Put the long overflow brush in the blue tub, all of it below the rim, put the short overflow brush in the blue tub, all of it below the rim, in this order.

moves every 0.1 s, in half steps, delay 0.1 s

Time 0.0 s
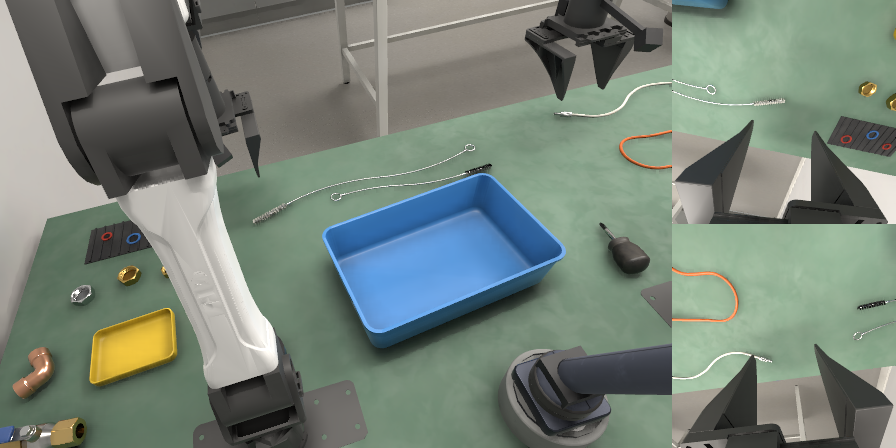C548 R598601405499600498403499475075 L456602366502600499404501473075

hold
R496506499499496501500 L503506503499504499500
R486514498496488502494 L506514505497510497494
R472524495496476502500 L513524509497522497500
R453534492494462500493 L520534513496534496494
R427540490494446500500 L530540520496548496500
R409542489496432502494 L538544524497558497494
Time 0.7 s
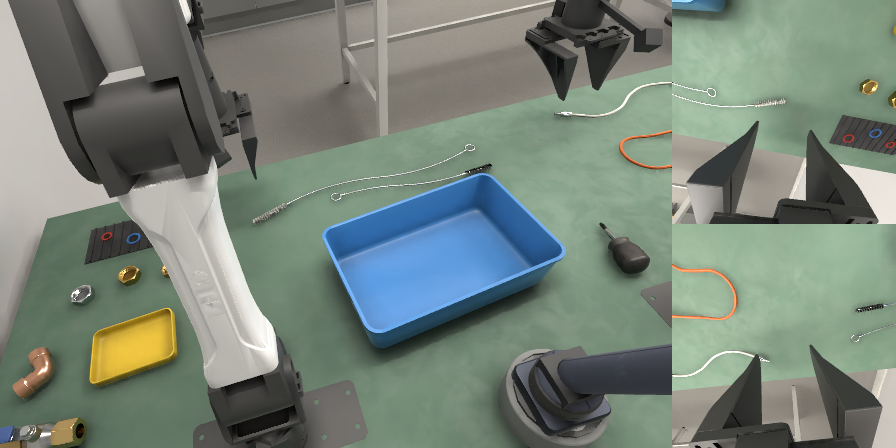C548 R594602404499600498406498466064 L457603367502600498402502481063

R399540491499424501500 L541542524500566497500
R394534497504418504494 L542540525500570497494
R391528500507416507500 L541538527501574496500
R387524501507416510494 L541540532501574496494
R387526501505416510500 L541540532503576494500
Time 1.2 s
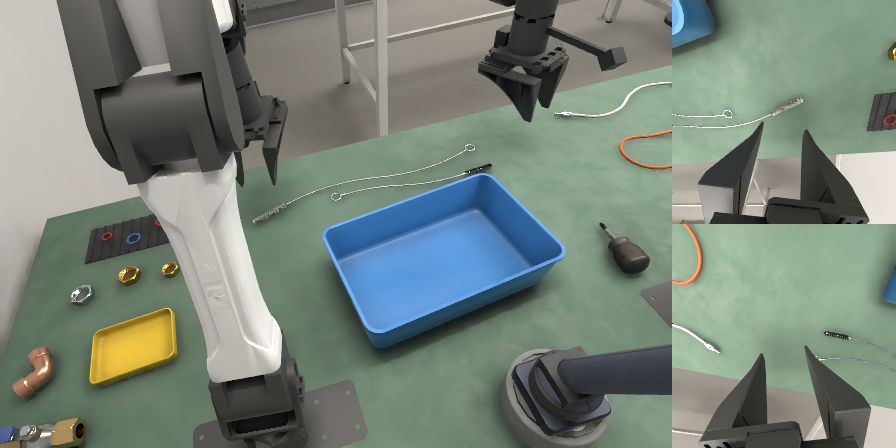C548 R576608401500600497430498429045 L465608371502600497402502518045

R387530498503414508494 L542540531504576493495
R388534494500414508500 L545540531504576493500
R391534488500414508494 L545540531504576493494
R393532486499414507500 L546540532503576491500
R396530485499414507495 L546542532501576493495
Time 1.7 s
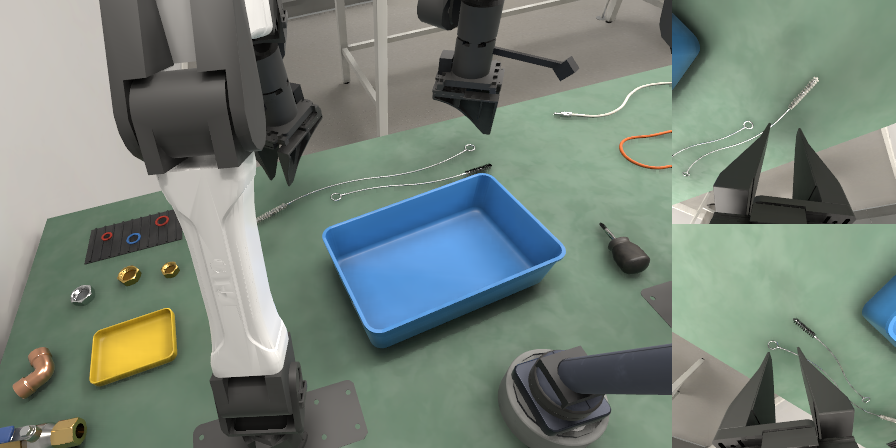C548 R556612398497600498471497404034 L473612376503600500417503556034

R398530487499414507500 L544542530501574493500
R405532485497418506500 L542544528501572493497
R416538488496426504500 L536548526501564493500
R430548490496438504500 L530554520501554493500
R453556489496454502500 L523560513500540494500
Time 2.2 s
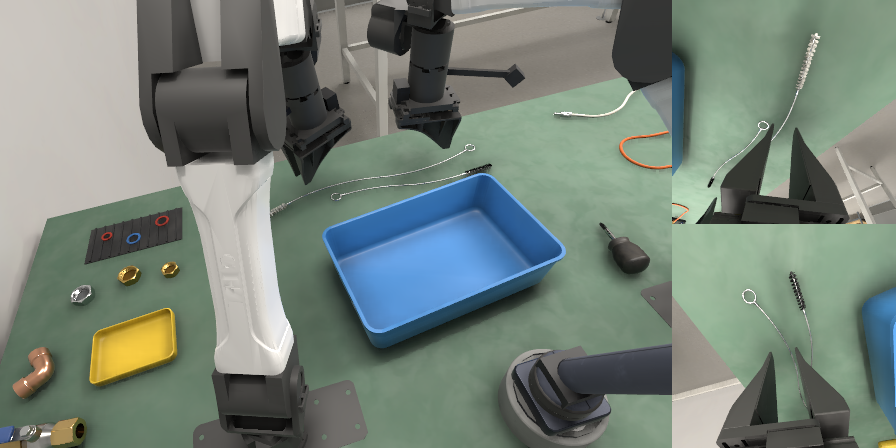C548 R538616396494600498517499401029 L480616381506600500446503584026

R476562488494468500497 L516562509
R486560492496480499500 L513558507500518497500
R494556492 L510550507
R494546495 L509540505
hold
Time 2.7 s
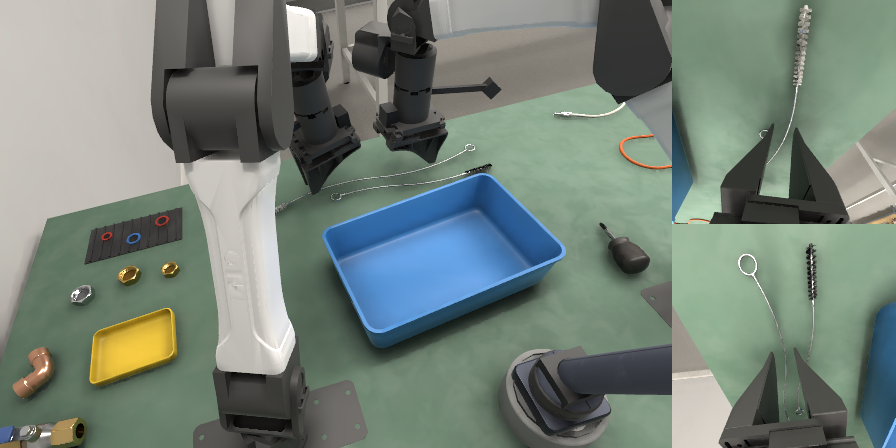C548 R535622394495600495531497405026 L481624381507600499457504590026

hold
R496526493
hold
hold
R500528492 L504522498
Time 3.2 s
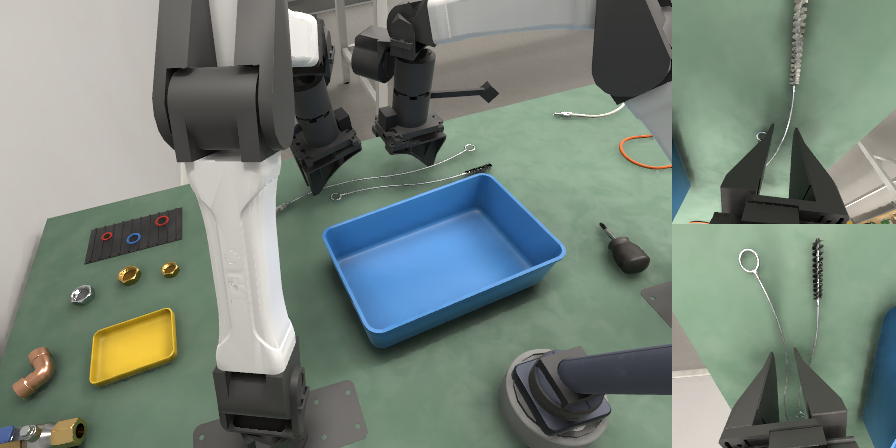C548 R534623395494600496532498405026 L482624382507600501458502591026

R500534492497498497500 L501526499497502500500
R500544492 L500536500
R501556490 L500548500
R498558490 L499554499497500500500
R497554492 L499552499
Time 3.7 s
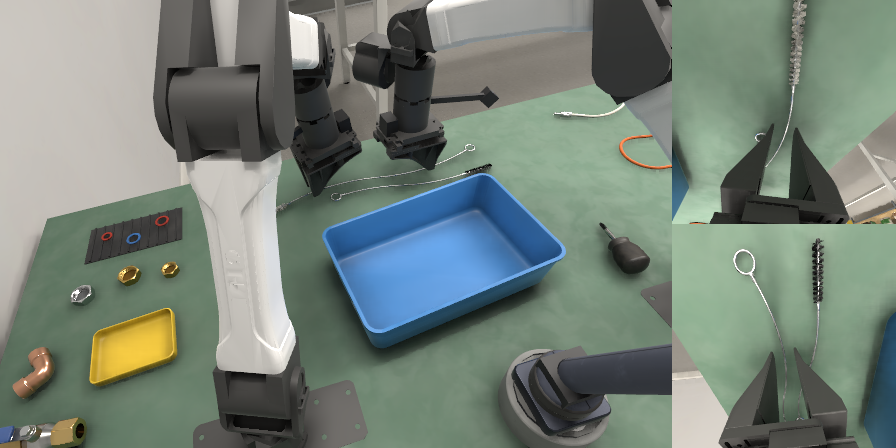C548 R535627394495600495532497405026 L481626383507600501458502591026

R494546492 L499542501
R494544492499498499497 L500540500500502500497
hold
L500540503500502500497
R494544495497498500497
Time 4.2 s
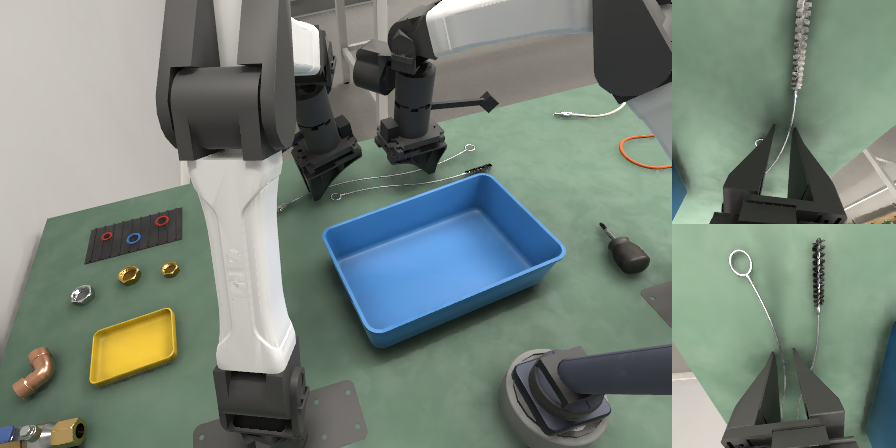C548 R535628394495600497532498405022 L481628382507600500457503590020

L497540506500502500497
R494544495497500500497
L497540509501502501497
R494544495497500500497
L496540510501502501497
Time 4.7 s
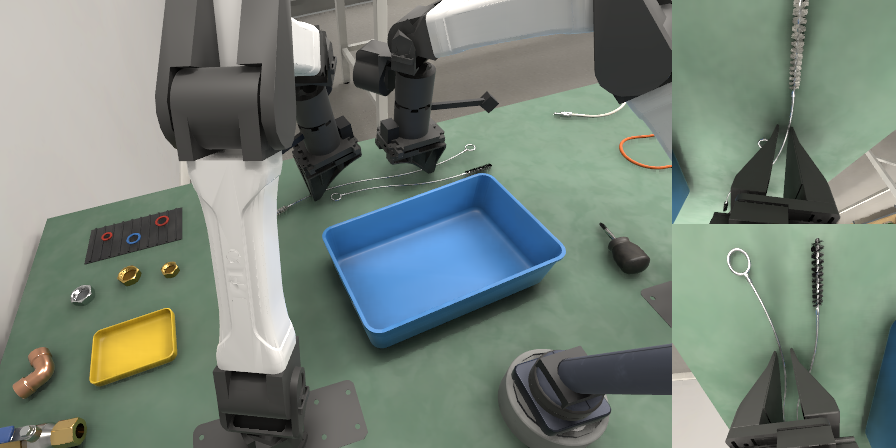C548 R535628394496600497532498405015 L482628381507600499457504590014

R493544496497498500497
L496540510501502501497
R493544496497498500497
L498540511501502501497
R494544497497500500497
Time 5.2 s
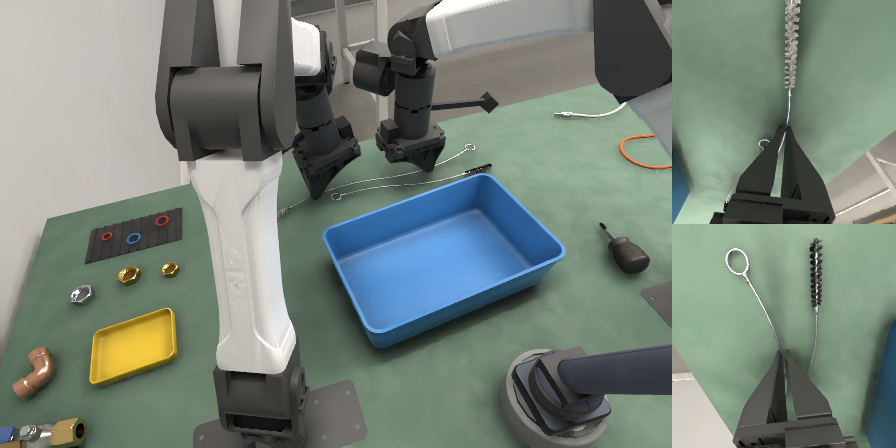C548 R535628394496600497532498405008 L482628381507600499457504590002

hold
hold
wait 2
R493532502496508502500 L496528516503502503500
R492522506497518503500 L495518520
R492506512499530504500 L491502524504500501500
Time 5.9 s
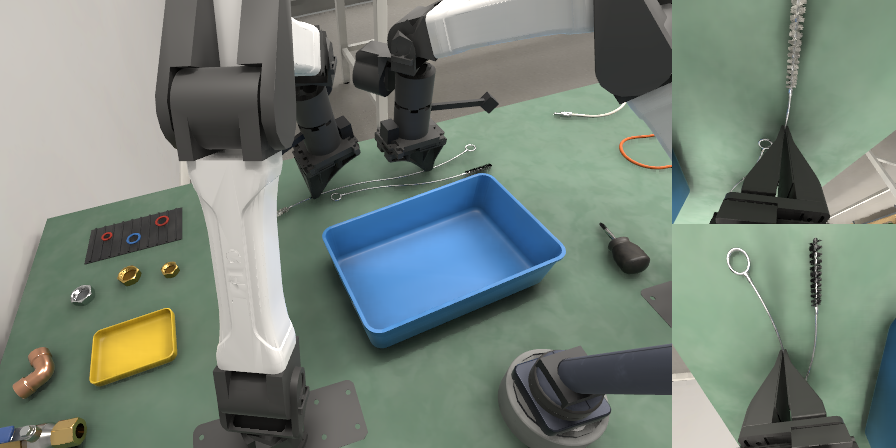C548 R536628394496600497531498405002 L482628381507600499457504590002

R491488516499544507500 L487484526504500501497
R488468522500556508500 L484464532
R490442523503566511500 L486440530504498501500
R492408523508570515500 L488410522506490500500
R496384519511568518500 L492388509508480500500
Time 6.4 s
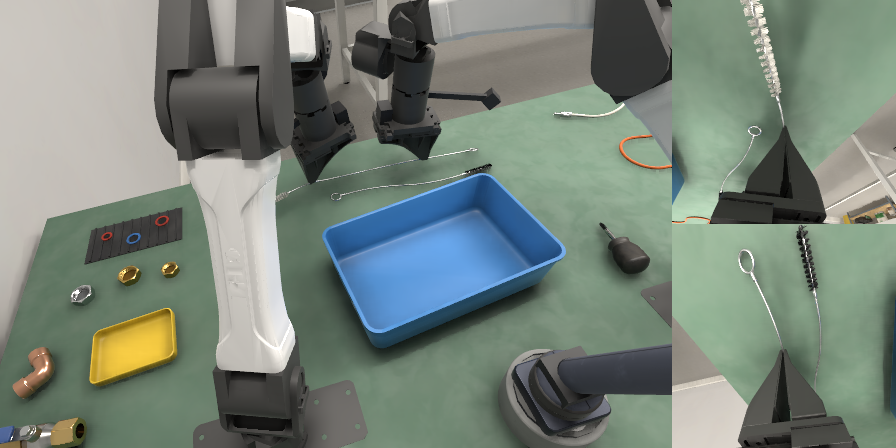C548 R533621398489599502504503400002 L480620387507600505456499590000

R500368511514560524500 L496372493511470497500
R502354507518554528500 L498360482514460497500
R503358491518548528500 L507362463514450497500
R502374477518546525500 L516378447513444498500
R507406457511550518500 L530412430507436498500
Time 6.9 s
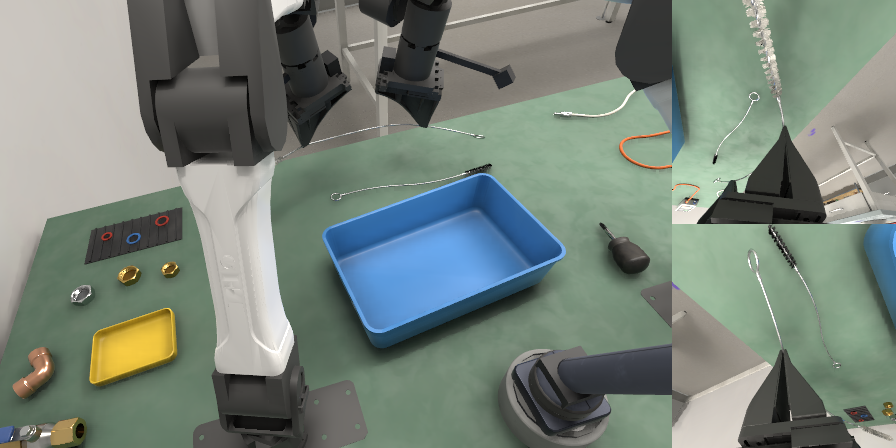C548 R533601399478597514475508403002 L481600387508598515440493579000

R515442440502556510500 L538448415500430497500
R521472421493562502500 L546474406496424496500
R522488414489566500500 L549492398490420493500
R526490410489568500500 L550498399491416492500
R529488407487570502500 L553496402495416490500
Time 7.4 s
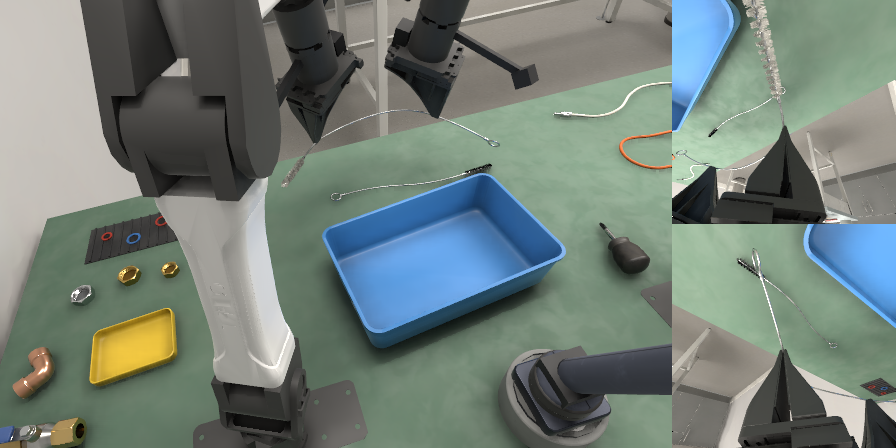C548 R536596386481597516448504415002 L489595372505599516415496552000

R529484407489572503500 L554494400498416490500
R526482407489574506500 L556494405503414491500
R526484407489574506500 L556494407504414490500
R526488407488574508500 L556496413505414491500
R521488416489568509500 L550498423505418491500
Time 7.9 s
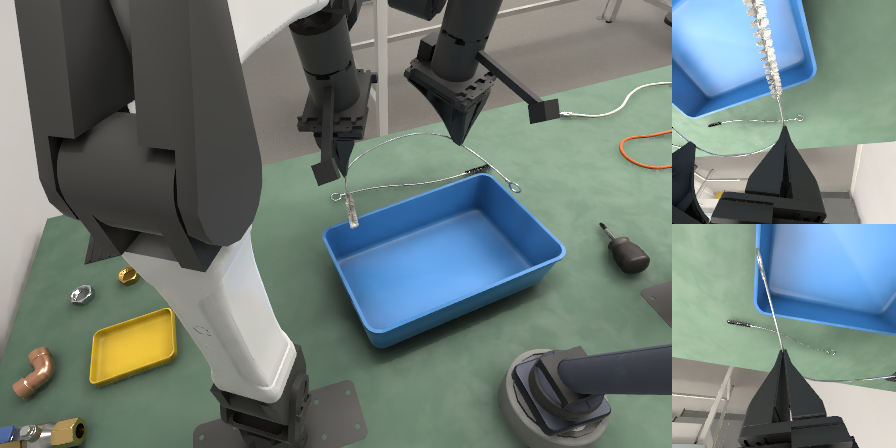C548 R541595368487598513421497439002 L499595354504599516401502512000

R517490426490562510500 L541498435504426493500
R509490443493552510500 L531498452503438494500
R503492459495542509500 L520500467503450497500
hold
L501502487
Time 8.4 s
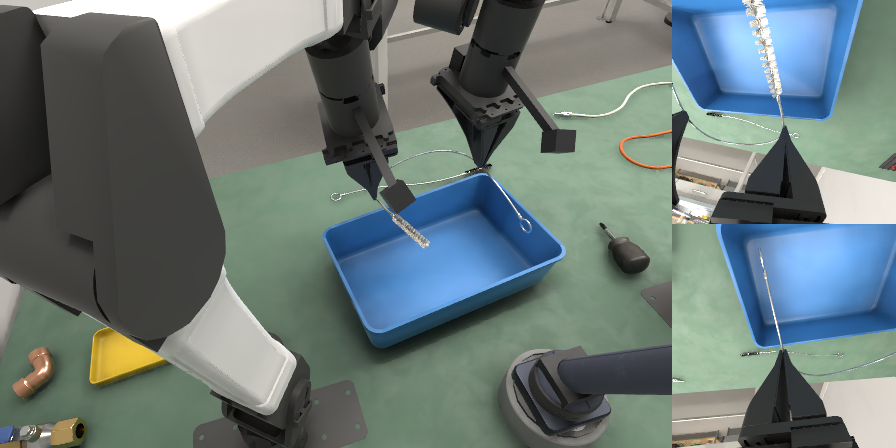C548 R545595358488599511408493462002 L506594344504598518402507481000

hold
hold
hold
hold
R501494496502504504500
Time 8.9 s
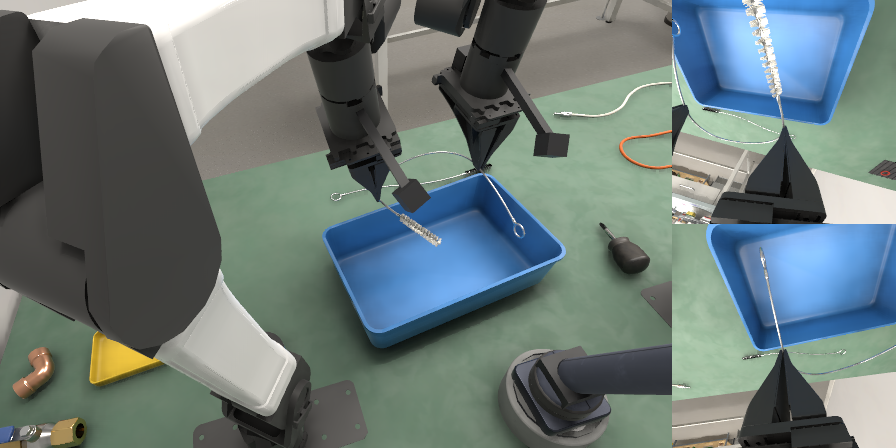C548 R544595357487599511406492466002 L506594344503598518403507476000

hold
L493502493502498504500
R504496498507500504500 L488506492504504507500
R504500501513496504500 L485512489507512510500
R506508500519490506500 L485518486512520514500
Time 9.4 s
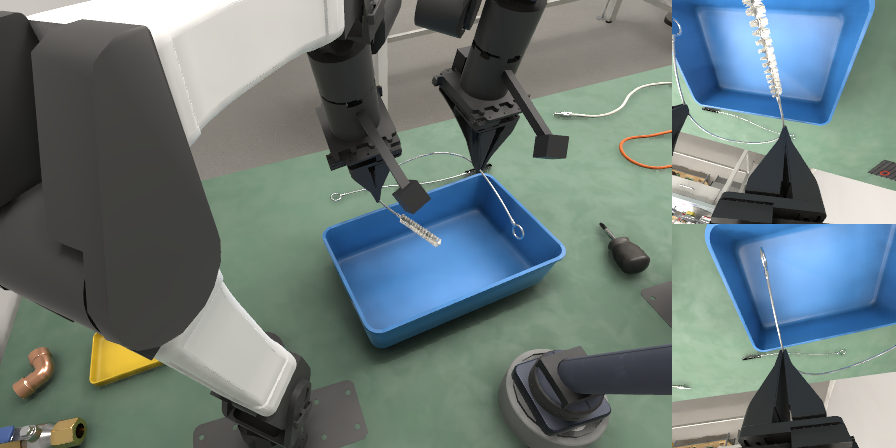C548 R544596357487598511407492465002 L506595344502598519403507477000

R504514501524484506500 L485524486516528518500
R502520504530480509500 L487528491521534519500
R497524506532478510500 L486530495525536520500
R495526509533478514500 L484530499529538519500
R490526510535478516500 L485530502532538519500
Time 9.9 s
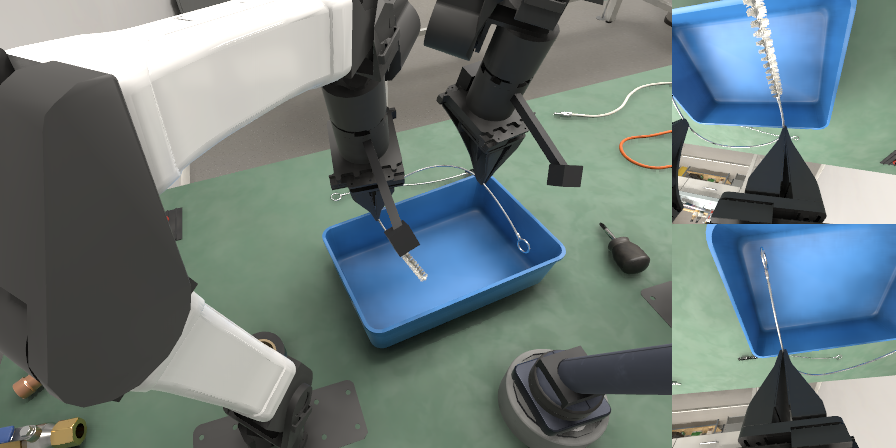C548 R545601355483596520411493455002 L505600340499596527400500496000

R489526509533478517500 L486530503532538516500
R488526508533478517500 L487532502530538514500
R489530503530478514500 L490540499527536515500
R491538497526478510500 L496548493522534512500
R494550492516476506500 L504560487512532508500
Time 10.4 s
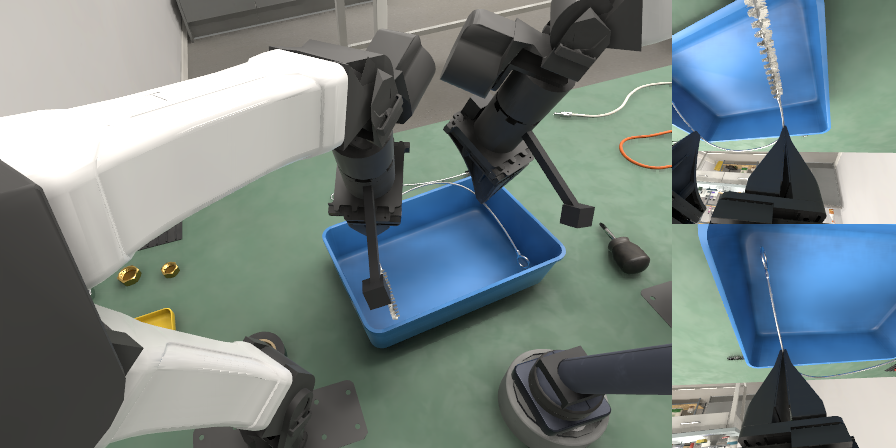C548 R546609352475592529418496443002 L504607338500591541402493517000

R497560492506476500500 L505566486499526504500
R497560500493480496500 L503570491486522501500
R493556504480482492500 L500568500474516495500
R492558506468486487500 L503562508467514488500
R496552504464488486500 L506550511467512483500
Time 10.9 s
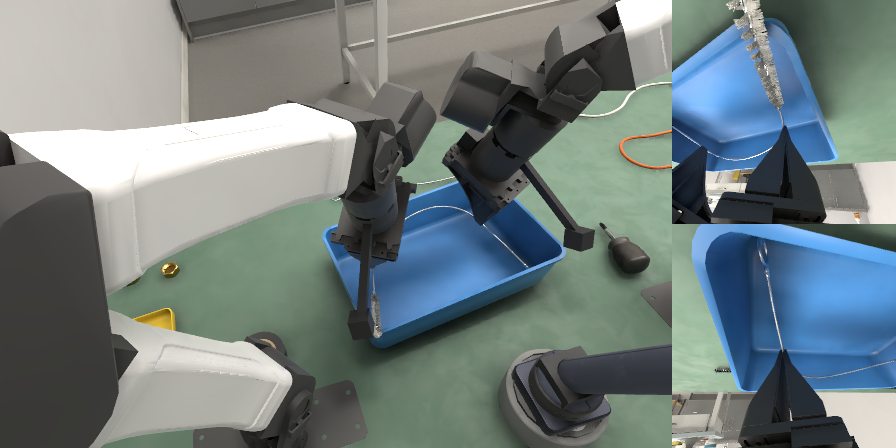C548 R547619352476594523424497435002 L503619336501595532404492527000

R494536500468490490500 L510536507472514483500
R493518496476490494500 L511522502480514484500
L514510502
R497502497489494498500
hold
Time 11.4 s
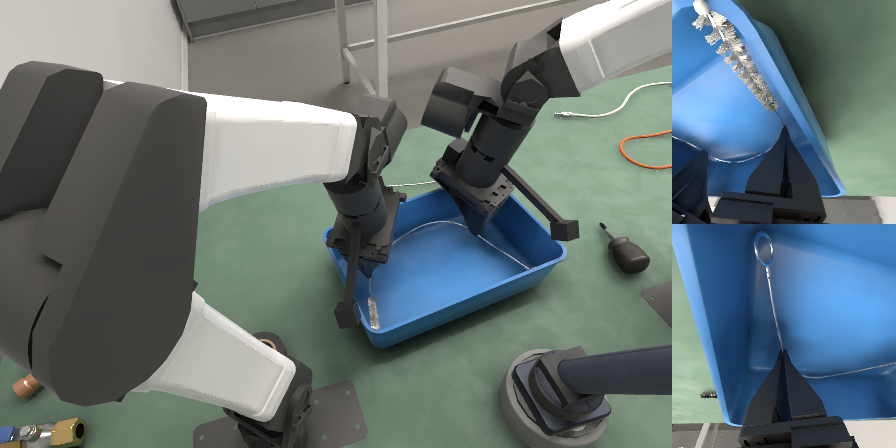C548 R546624352480597510427492433002 L503624335509598519405502531000

hold
hold
R499502504499502499500 L502494513504498498500
R500502506500504497500 L495492517510494501500
R503502511501510496500 L489488520516490504500
R508502515503516494500 L484484523521486506500
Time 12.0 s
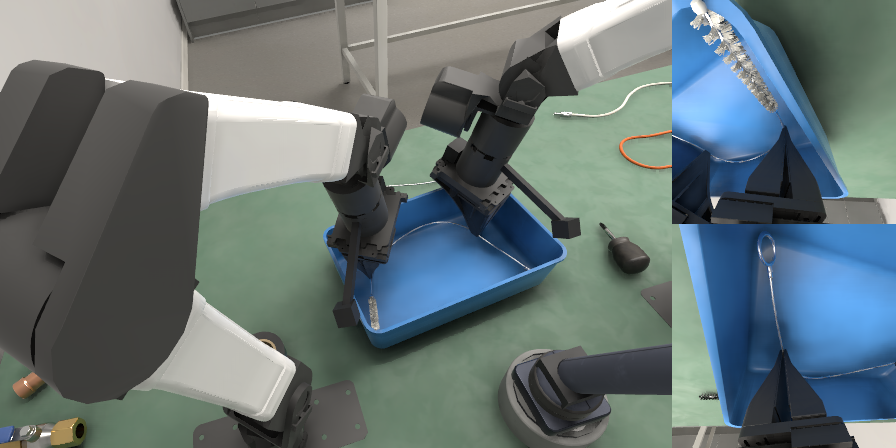C548 R547624352480598509427491432002 L503624336509598520405502532000

R511502518503518491500 L480482525524484509500
R511502521503520491500 L480486522524482512500
R511502521503518491500 L478494518519484512500
R509502519 L479500511516486512500
hold
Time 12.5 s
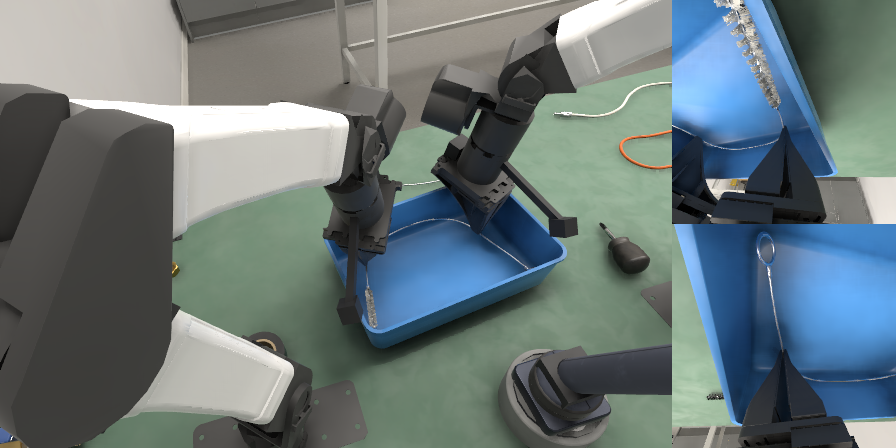C548 R547624354482598510422492437002 L501622340504595532403496525000

R509502514504510493500
L486502501504494507500
hold
hold
L489506500500496508500
L490508502500494511500
